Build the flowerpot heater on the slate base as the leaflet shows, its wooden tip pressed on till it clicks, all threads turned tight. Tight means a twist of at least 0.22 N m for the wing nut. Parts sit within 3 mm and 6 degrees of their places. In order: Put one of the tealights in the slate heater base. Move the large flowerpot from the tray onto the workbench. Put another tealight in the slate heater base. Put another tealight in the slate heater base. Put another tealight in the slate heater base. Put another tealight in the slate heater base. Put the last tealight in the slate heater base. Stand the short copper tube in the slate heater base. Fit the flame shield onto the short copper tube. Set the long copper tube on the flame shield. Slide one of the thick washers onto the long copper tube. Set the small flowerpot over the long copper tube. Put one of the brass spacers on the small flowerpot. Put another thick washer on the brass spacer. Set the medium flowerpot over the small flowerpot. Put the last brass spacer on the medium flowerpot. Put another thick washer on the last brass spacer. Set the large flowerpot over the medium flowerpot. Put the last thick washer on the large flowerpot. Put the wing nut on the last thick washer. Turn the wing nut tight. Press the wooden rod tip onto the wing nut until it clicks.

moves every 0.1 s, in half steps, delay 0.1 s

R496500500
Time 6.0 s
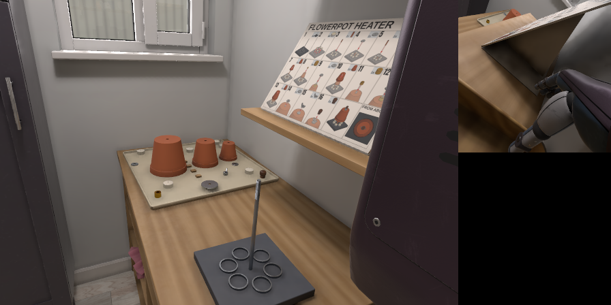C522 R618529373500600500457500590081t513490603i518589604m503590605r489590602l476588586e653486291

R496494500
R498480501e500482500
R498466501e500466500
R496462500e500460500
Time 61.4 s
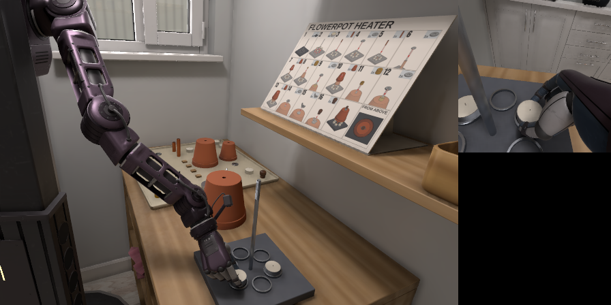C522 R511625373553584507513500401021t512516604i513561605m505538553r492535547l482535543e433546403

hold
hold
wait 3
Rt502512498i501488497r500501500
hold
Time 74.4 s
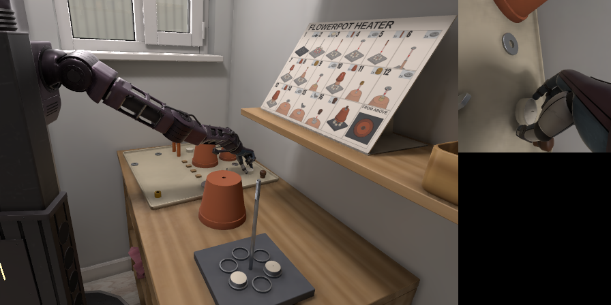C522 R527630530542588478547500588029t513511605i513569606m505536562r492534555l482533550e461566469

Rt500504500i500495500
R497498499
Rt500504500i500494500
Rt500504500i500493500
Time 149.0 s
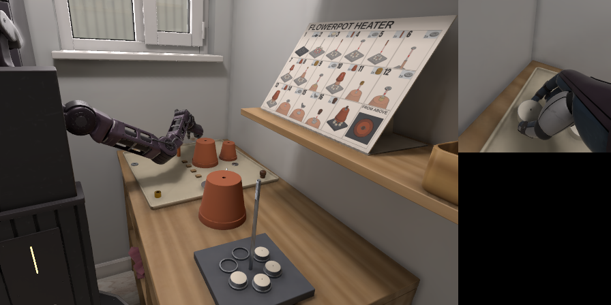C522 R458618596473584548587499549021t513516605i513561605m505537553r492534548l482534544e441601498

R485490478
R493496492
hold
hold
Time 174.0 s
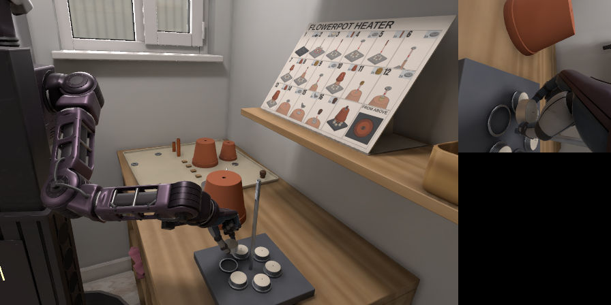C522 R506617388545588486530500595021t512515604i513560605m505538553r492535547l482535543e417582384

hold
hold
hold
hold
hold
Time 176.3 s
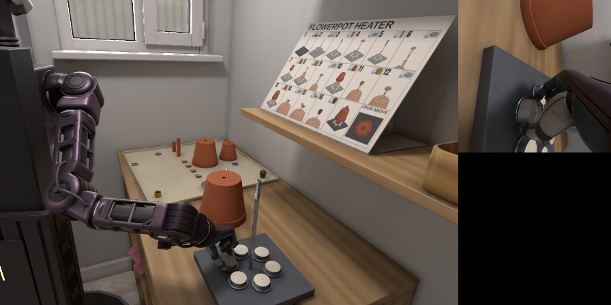C522 R505626386546588486531499595021t511515604i513560605m505538553r492536547l482535543e417586387

R497498502t499500500i500499500r500499500
Rt500498500i500502500
R497496499t500496500i500504500
R498486501t501495500i500507500m500499502r500500501l500500501
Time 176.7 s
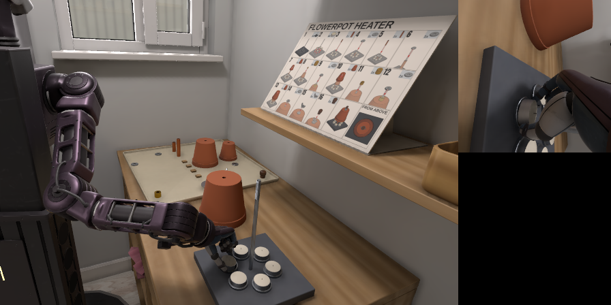C522 R505626386546588486531499595024t510514604i512562606m505538553r492535547l482535543e417586387

R498476501t501497500m500499505r500499505l501498502
R498470501t502499500i500503500m500498506r500499504l500498504
R498472501m500499506l500499503
R499482503m500500504r500500502
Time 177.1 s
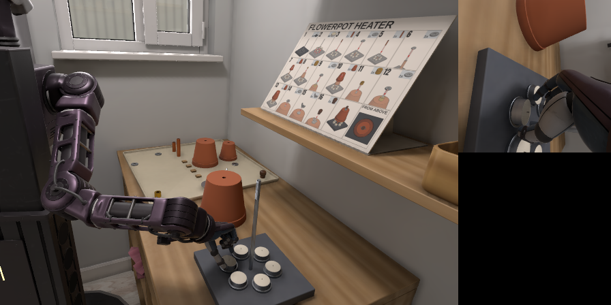C522 R505622386546588486531499595030t511510604i512568606m505537558r492534551l482533545e416584385

Rl500501503
Rm500500501r500500502
Rm500500501r500500502l500500501
R497498502l500500501
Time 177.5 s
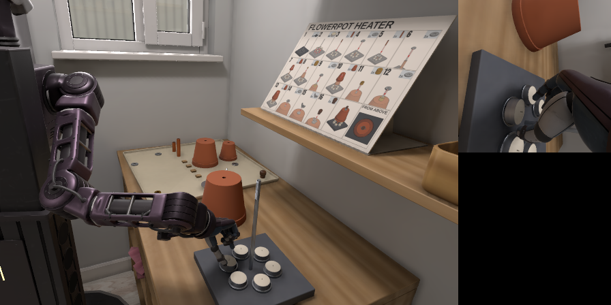C522 R505620386546588486531499595030t512510604i512568606m505536561r492534553l482534548e416583385

Rr500500502l501499501
hold
R494498501t500512500i500488500
R488498500
R486498499t500511500i500487500
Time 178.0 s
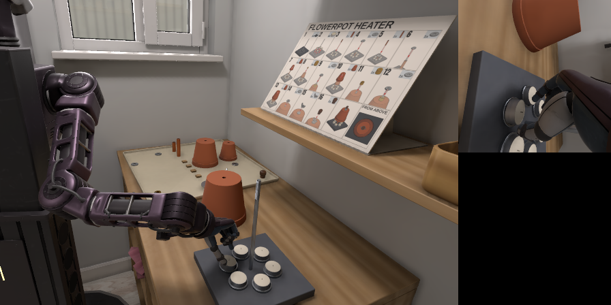C522 R504620386546588486531499595021t512516605i512562606m505536562r492534555l482533550e416583385

Rt500510500
R497500502t500508500i501493500
Rt500503499i501493498
Rt500503500i500497500
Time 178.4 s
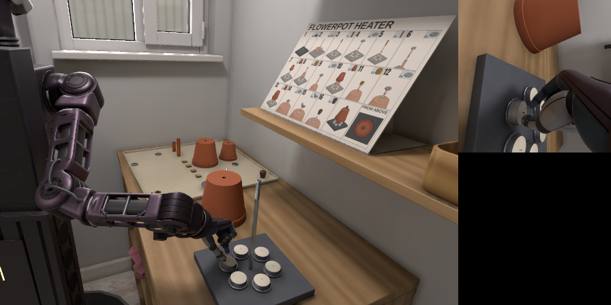C522 R503620385546588486531499595004t512527605i513551606m506536562r492534555l482533550e414584385

Rt500503499i500496499
Rt500501500i500501500
hold
R498502501
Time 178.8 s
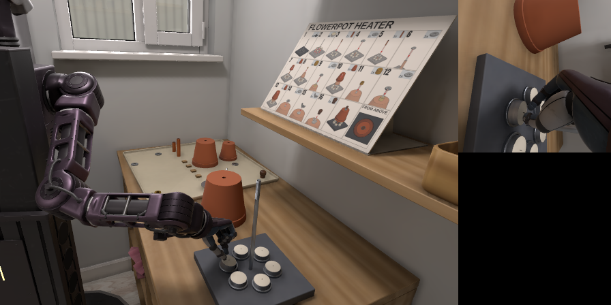C522 R503620385546588486531499595000t513529604i513548605m505536562r492534555l482533550e414584385

R498508501
R498512501
R498510501
R499506503
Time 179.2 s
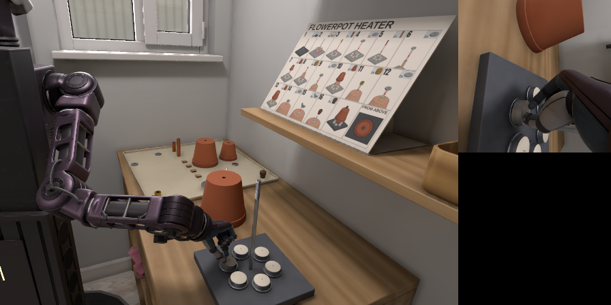C522 R503622385546588486531499595001t512529604i513549605m505536562r492534555l482533550e415584385

R499504503
R501502502
R503500501
R503500501
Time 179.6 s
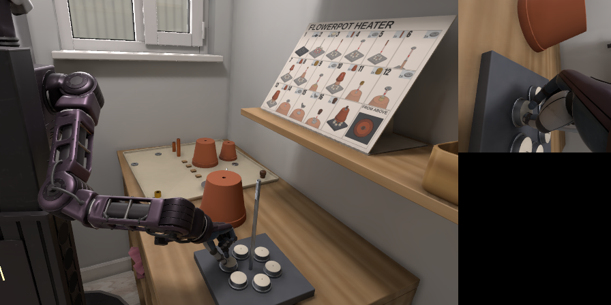C522 R504623385546588486531499595001t512529604i513549605m505536562r492534555l482533550e415585385

R503500501
R503502501
R503502501
R501498502
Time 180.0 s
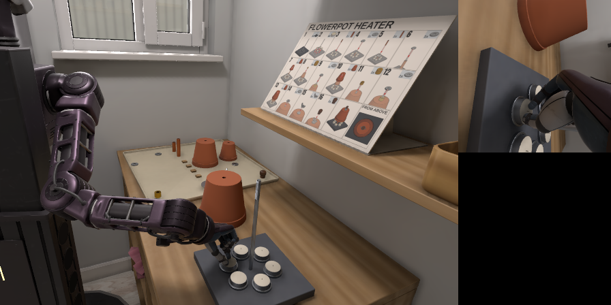C522 R505623385546588486531499595001t512529604i513549605m505536562r492534555l482533550e416585386

R499494503t500502500i500498500
R499486503t501507498i501494498m500500498r500500498l500500499e503502501
R498478501t501511497i501490497m500500497l500500498
R497474502t500498501i500503501m500500501r500500501l500500501
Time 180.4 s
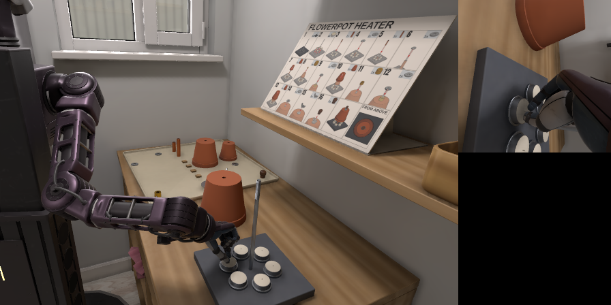C522 R505622385546588486531499595000t513533603i514545604m506537561r492534554l482533549e416585386

R497472502i499506502l500500501
R498480501
R498490501
hold
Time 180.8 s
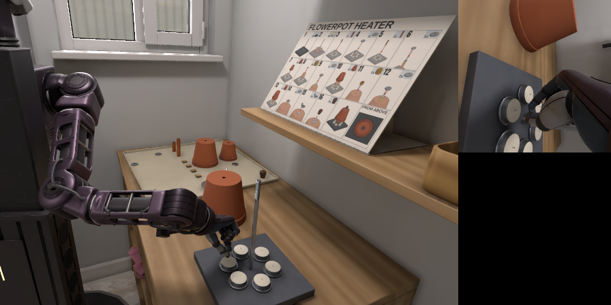C522 R505617385546588486531499595001t513530605i513549605m506536563r492534556l482533550e416583384

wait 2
Rt500495501i500506501m499500503
Rt500484502i501519503m499501516
Rt500471501i503528502m499518535
Rt500468498i505529498m499546537
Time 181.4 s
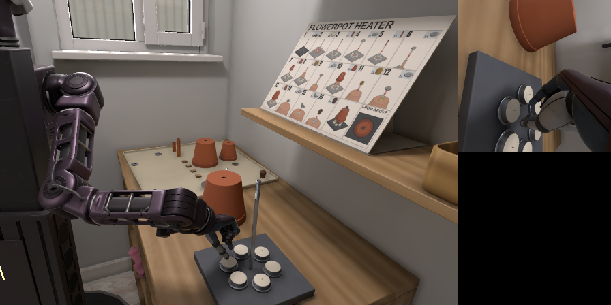C522 R505617385546588486531499595018t513519606i514563608m505536574r492534556l482533550e416583384

Rt500477497i505518497m501545524
Rt500487497i504511497m501530506
Ri502506498m501515499
hold
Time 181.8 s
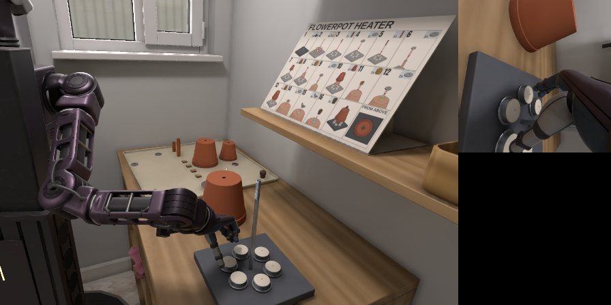C522 R505617385546588486531499595080t513491604i519585606m505583606r492534556l482533550e416583384

R498496505t500505501i501497500m500493500
R504490519502502503500t500511501i500489500m500487500
R507480537507504508500t500514501m500488500
R514468561514508513500t500511500m500488500
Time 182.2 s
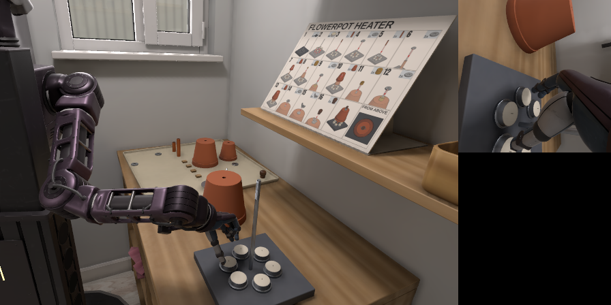C522 R505616388544589486532499595067t513498605i520577607m505577605r492534556l482533550e417583384

R519460581519510517500t500510500i500492499m500488500
R521454594521510520500t500511500i500489500m500495500
R522452596521510520500t500504500i500494500m500495500
R522452596521510520500t500503500i500495500
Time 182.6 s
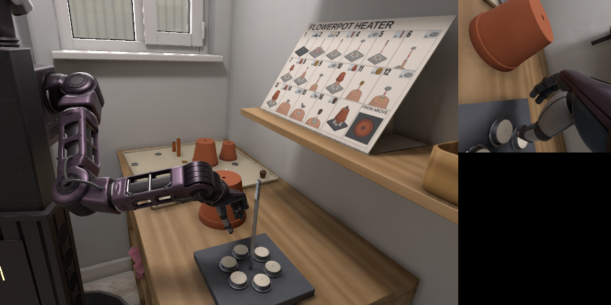C522 R509608405532595496539491592043t513512605i519567605m505567605r492534556l482533550e423581385

R522454596521510520500t500499500i500499500m501500500
R521454598524510521500t500505499i500497499m500499499r500500499
R521454598524510521500t500503500i500499500m500499500r499500500e556494530
R514458598522510522500t500504500i500498500m500497500
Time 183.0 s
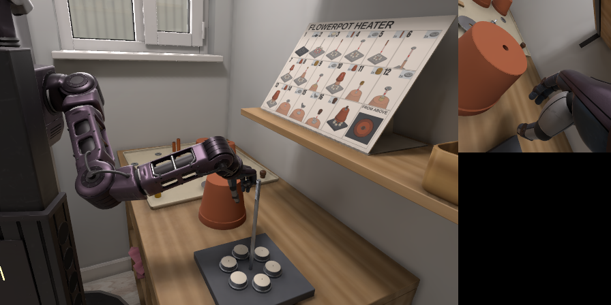C522 R514599425517598509548484586037t513514604i519564605m505565605r492534555l482533550e434578388

R506462600522510522500t500499500i500501500m500501500
R496466603524510521500t500499500i501500500m500501500
R488472604521508520500t500499500
R479480604514502520500m500499500r501500500e533494525
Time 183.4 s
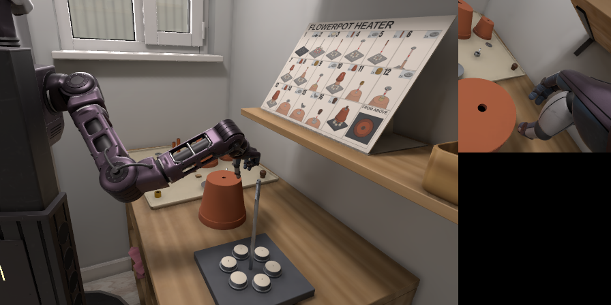C522 R515591447503597524557479580037t513515605i520564605m505564605r491534555l482533550e443577395

R469488603506492519500e533480518
R458494600503488517500e532484521
R450500598502488515500
R445504593503488514500
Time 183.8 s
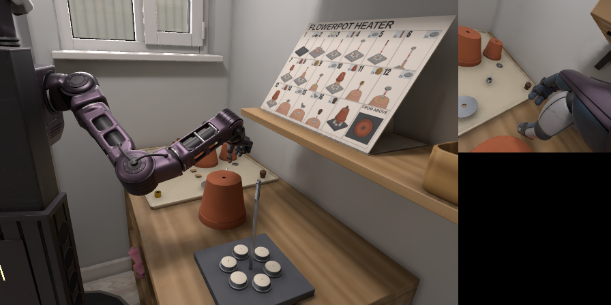C522 R508589468488596527555483582036t513515605i520564605m505563605r492534555l482533550e450575399

R439508592503488514500
R438510590502488515500
R437512591502488515500
R438512590502488515500
